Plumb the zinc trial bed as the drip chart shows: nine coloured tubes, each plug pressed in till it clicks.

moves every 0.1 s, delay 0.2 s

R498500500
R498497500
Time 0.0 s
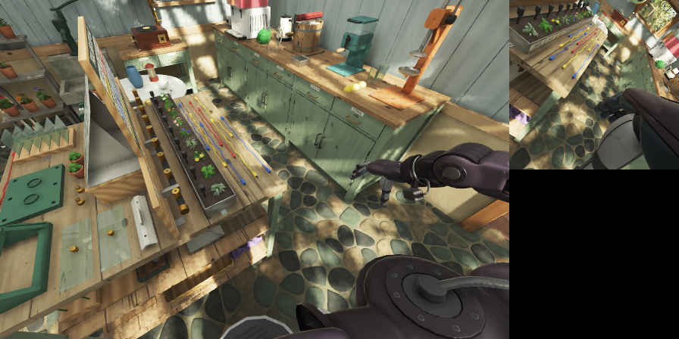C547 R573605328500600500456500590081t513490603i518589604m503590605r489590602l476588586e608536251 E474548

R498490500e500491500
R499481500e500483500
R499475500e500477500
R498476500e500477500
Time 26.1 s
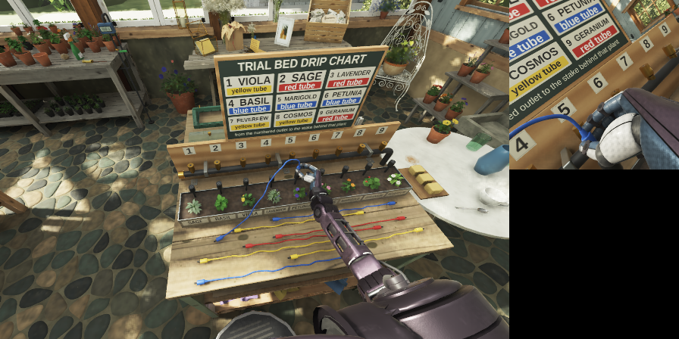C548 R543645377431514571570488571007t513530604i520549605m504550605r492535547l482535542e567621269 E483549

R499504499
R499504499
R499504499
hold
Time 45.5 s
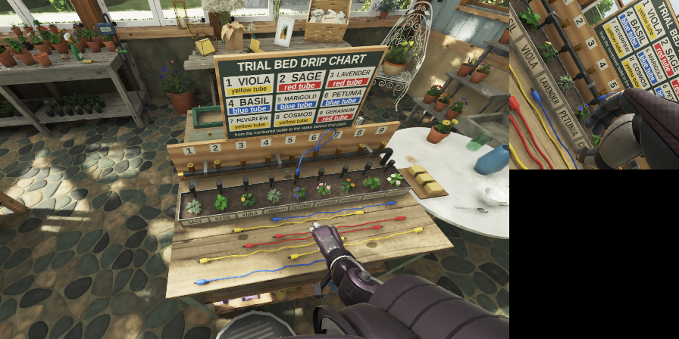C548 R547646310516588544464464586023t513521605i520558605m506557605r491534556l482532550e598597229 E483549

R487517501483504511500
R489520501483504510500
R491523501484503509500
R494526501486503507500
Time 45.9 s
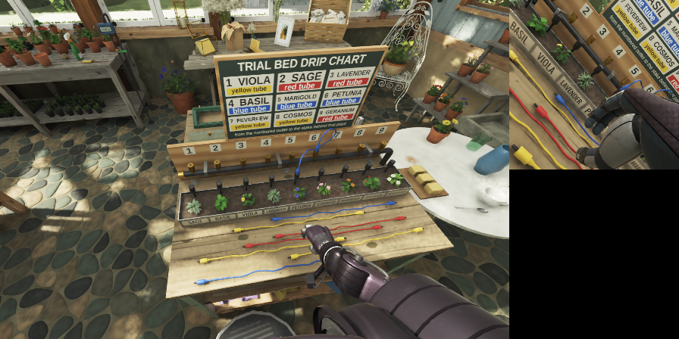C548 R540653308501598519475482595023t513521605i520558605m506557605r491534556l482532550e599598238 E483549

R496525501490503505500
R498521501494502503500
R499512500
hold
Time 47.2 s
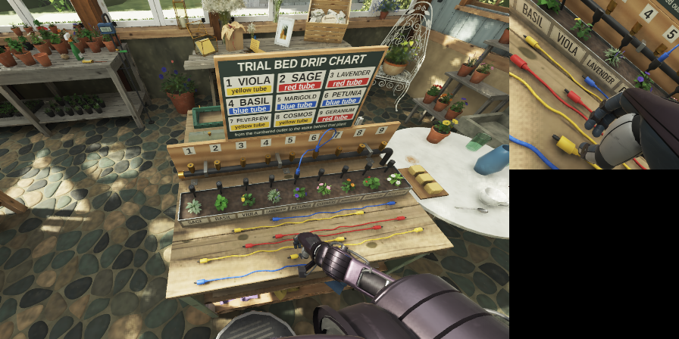C548 R536671308490599498480500598015t513527604i520555605m505554605r492534555l482533549e594604245 E483549

R497515499m500502501l500500501
R498511500
R498507500t500499500
hold
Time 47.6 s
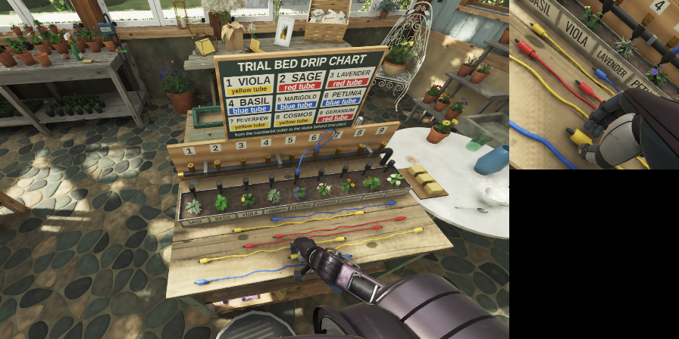C548 R535679307490599497480501598016t513525605i520555606m505554606r492534556l482533550e590609244 E483549

hold
hold
Rt500505500i500494499m500496500
hold
Rt500505500i500494500m500495500
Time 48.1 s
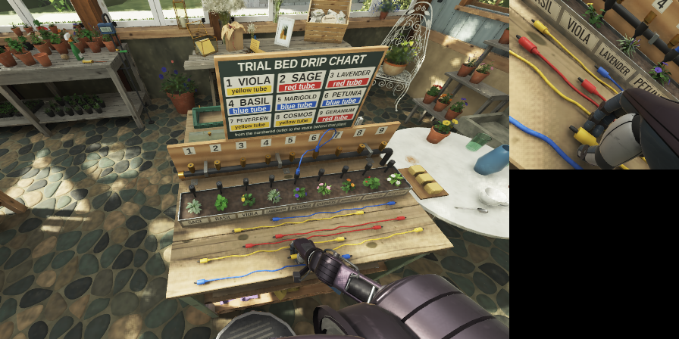C548 R535680307490599498480500598017t512524605i520554606m505554605r492534556l482533550e589609244 E483549

Rt500500499i500501500m500496500
Rt501506498i499498499m500499499r500500499
Rt501513496i499495498m500497498r500500498l500500498
Rt502518494i499492497m500495497r500500497l501500498
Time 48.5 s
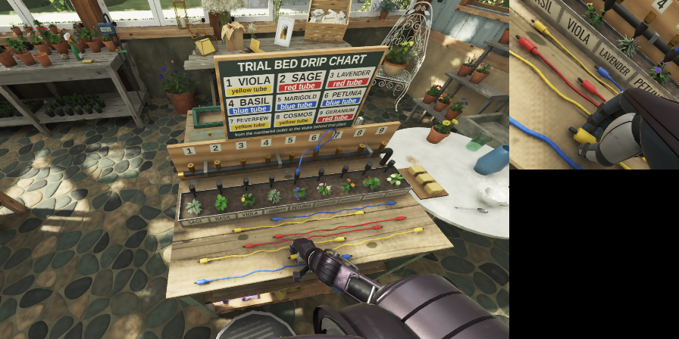C548 R535680307490599498480500598011t512526605i520550606m505551605r492534556l482533550e589609244 E483549

Rt502517494i499491497m500493497l501500498
Rr500500498l501500498
Rr500500498
Rr500500498l500500498
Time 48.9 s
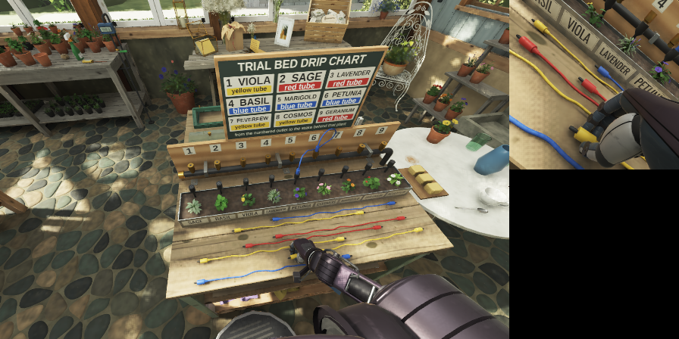C548 R535681307490599498480500598009t512529604i520550605m506551604r492534553l483533548e589609244 E483549

Rr500500498l500500498
hold
R499499500i498491497r500500498l500500498
R500492500501500499500
R501483501504499498500
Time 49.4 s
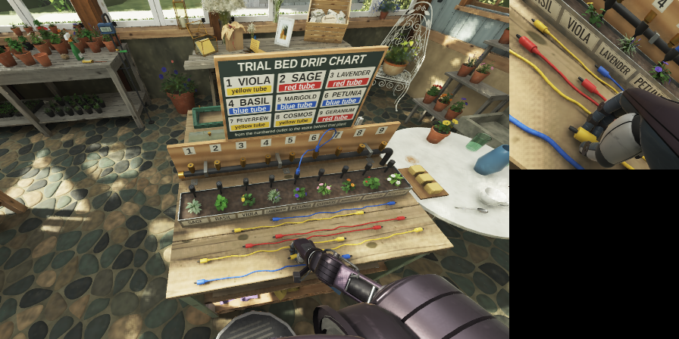C548 R535681307490599498480500598009t512529604i521550605m506551604r492533551l482533545e589609244 E483549

R502473501508498496500r500501498l500501499
R503468502512497494500
R505466504515497492500
R507469506517497490500
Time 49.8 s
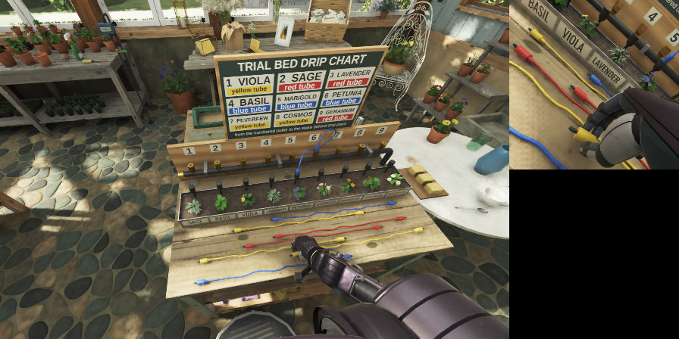C548 R536673307493600504478494597009t512529604i520550605m506551604r492534548l482533544e591608242 E483549

R508472509518497489500e501496486
R509475511518497489500r499501499l500501500e500497488
R509478513517497488500e498500489
R510481515517497488500
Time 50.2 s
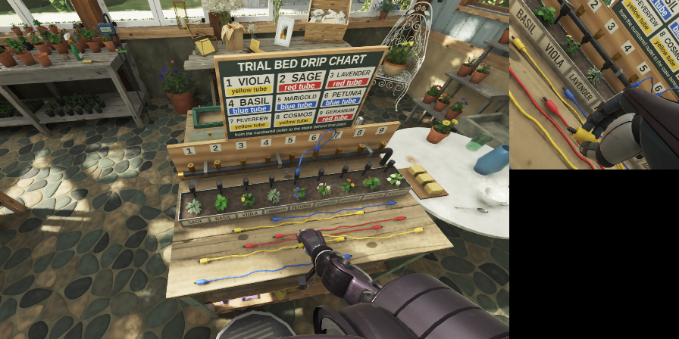C548 R539661311506596527472475593008t512529604i520550605m506551604r492534548l482534543e592605236 E483549

R510483517516498487500
R512484519516498486500
R512485521516498486500t503513496i498492497m499495498r500501500
R512487522515498485500t503511497l500500499
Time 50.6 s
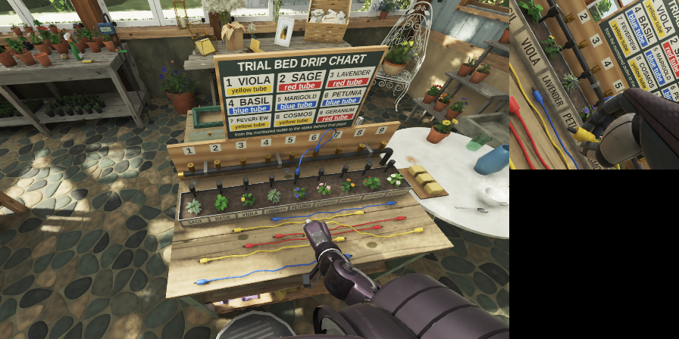C548 R544653317518587546464462585008t512529604i520550605m506551604r491535547l482535543e591606232 E483549

R512488523514499485500t503513496
R512488526513499484500t503511497i498493498m500496499
R512489527513499483500t502511497e496507513
R512490528512499483500
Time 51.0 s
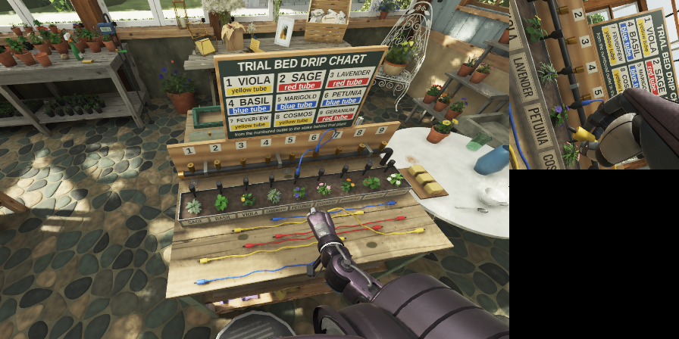C548 R550647327534568565452453575009t513529604i520550605m505550604r491536547l481535542e588608231 E483549

R511491529510499482500i499492497
R509491530509499481500
R507492531508498481500
R506493532506498481500
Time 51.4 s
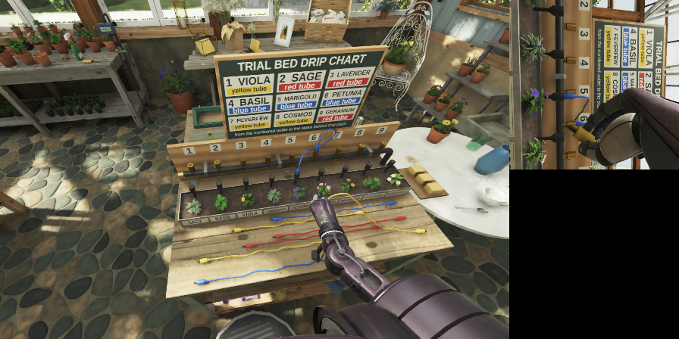C548 R556642339547548574440456567009t513528605i520550605m505550605r491536547l481535542e587611237 E483549

R506494533504497480500
R504495534503497480500t501512496
R505497537501496480500t501514495m500496498
R506499540500495481500t502515495i498491497m500495498
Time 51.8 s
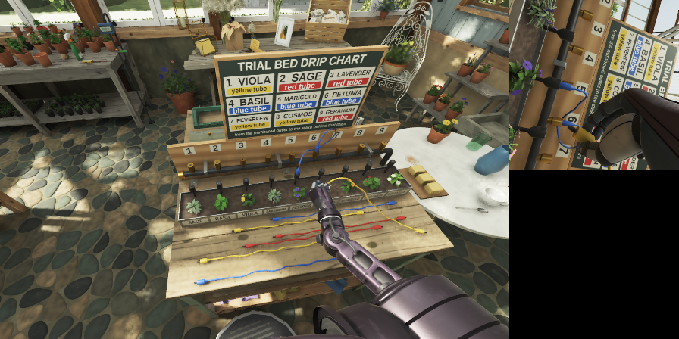C548 R559639352555528579427468561009t513528605i520550605m505550605r491536547l481535542e586613247 E483549

R510502544498495483500t502516494m500494497
R513505546498496487500i498490496
R514508543498497492500e491497535
R512511535e489498530
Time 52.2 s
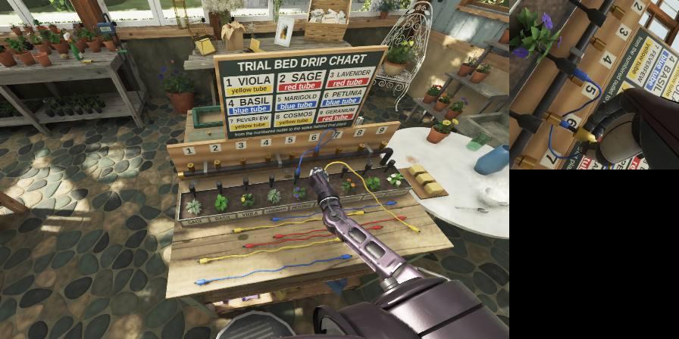C548 R562639369555514582418488557008t512529604i520550606m505550605r491536547l481535542e585612260 E483549

R508512523
R503511512499500500500
R500507504
Rt501510497i499493498m500497499
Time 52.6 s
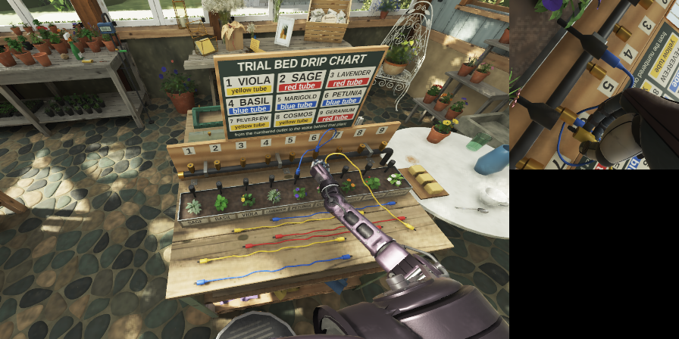C548 R567643381554512583417493555008t512529604i520550605m505550604r491536547l481535542e581612272 E483549

hold
hold
hold
hold
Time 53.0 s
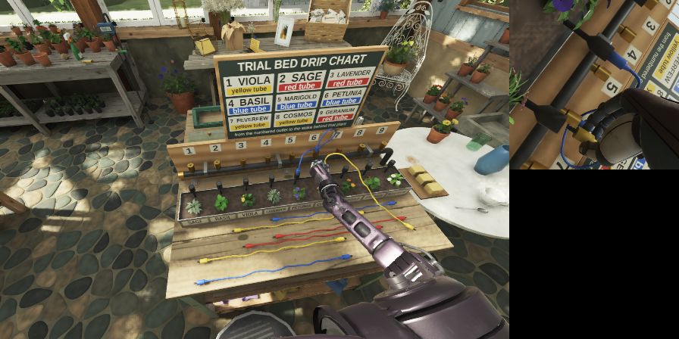C548 R567645382554512583417493555009t512529604i520550606m505551605r491536547l481535542e579612274 E483549

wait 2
R500500498504500500500
R500502497508500501500
R499503498508500501500
R499504499505500501500
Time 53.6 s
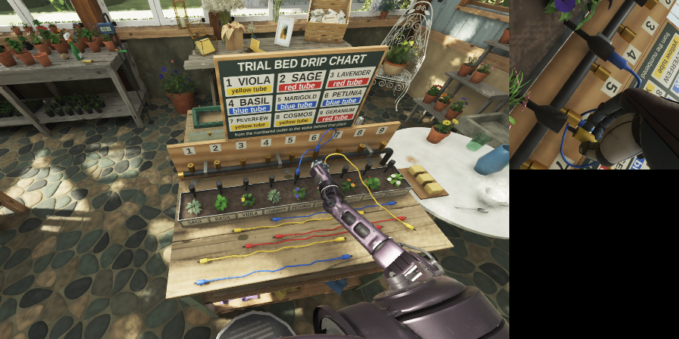C548 R567645382554510584417491555009t512529604i520550606m505551605r491536547l481535542e580612274 E483549

R499504499502500500500
R499504499t502510497
R499504499
R499504499i498493497
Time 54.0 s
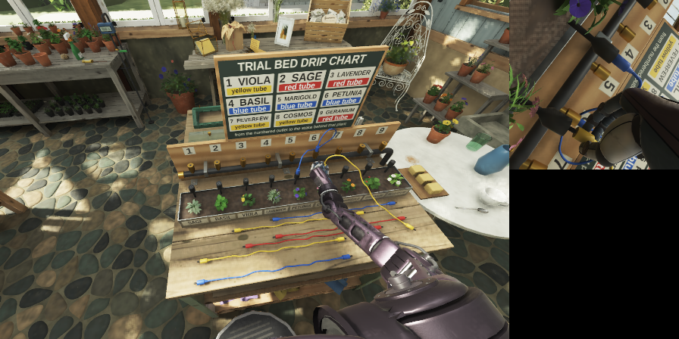C548 R567646381554505584417487554009t512529604i520550606m505551605r491536547l481535542e579612275 E483549

hold
Rt502512496i498492497m500495498
R499502500t503514496i499491497m500494498
Rt503515495i499490496m499493497
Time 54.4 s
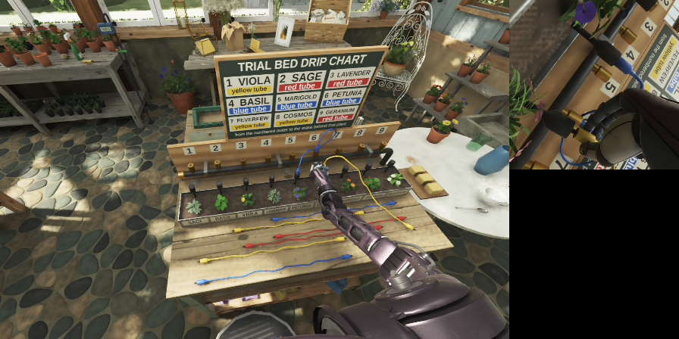C548 R567647381554505584417487554009t512529604i520550605m505551605r491536547l481535542e578612276 E483549

hold
hold
R500503499t504515495
R500505498t505522491i497487495m500490496l500500501
R501507498t506524489i497486494m500489495
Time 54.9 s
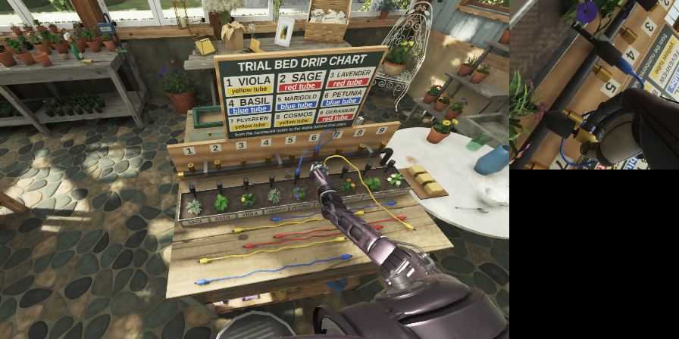C548 R567647382554505584417487554008t511529604i520549605m504550605r491536547l481535542e578612276 E483549

R501508498t506525489i497485494m500489495
R501509499
R501510499i497484493m501488494
R501511499t506523490
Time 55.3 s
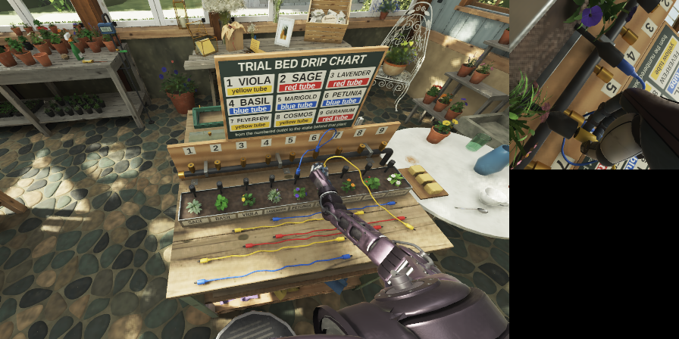C548 R568648382554504584417487554007t511530604i520550605m504550605r491536547l481535543e578612277 E483549

R501512498
R501511499
R501511499
hold
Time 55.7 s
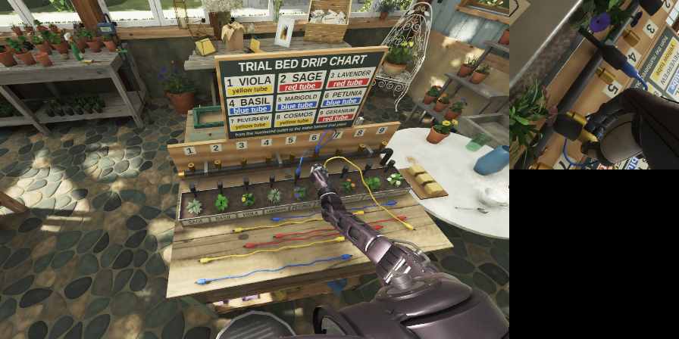C548 R568650382554504584417486554008t510530604i518550605m506552605r491536547l481535543e577612278 E483549

Rt507525488i500486494m498487494
hold
R501509498
hold
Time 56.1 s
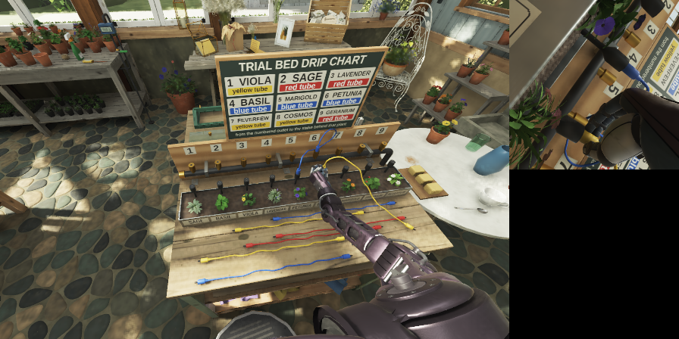C548 R568651382554504584417486554008t508531604i518550605m506552605r491536547l481535543e577612279 E483549

R500506499
R500501499
R499499499t505513496i499493498m500493497
Rt499500500i499500500m500500501
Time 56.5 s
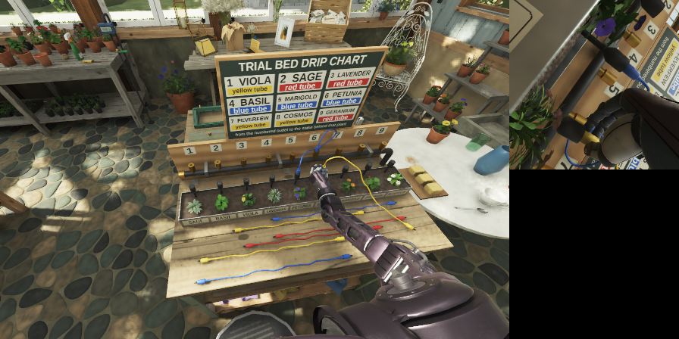C548 R568651382554504584417486554007t507531603i520550605m505552605r491536547l481535543e576612279 E483549

Rt499498500i500502500m500502500
R500500499t499497500i500504500m500504500
hold
hold
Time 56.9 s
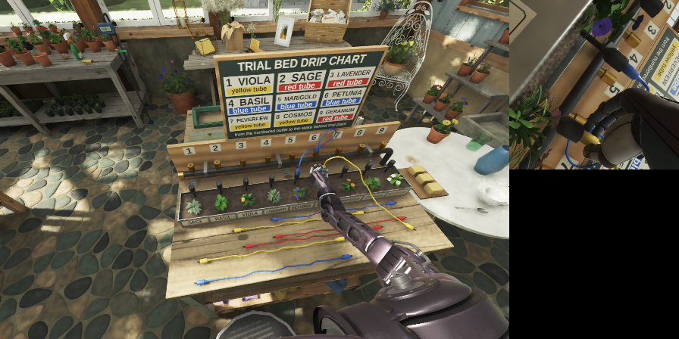C548 R567651381554505584417487554012t506528604i520552605m505554606r491536547l481535543e577612277 E483549

Rt502497500m500499500r500500501l501499502
Rt504497500r500500503l500499503
R496498494t505495501i500503500m500501500r500499503l500499502
R492495486r500498506l501499504
R489492475500501502500t502498500i500502500l501499504
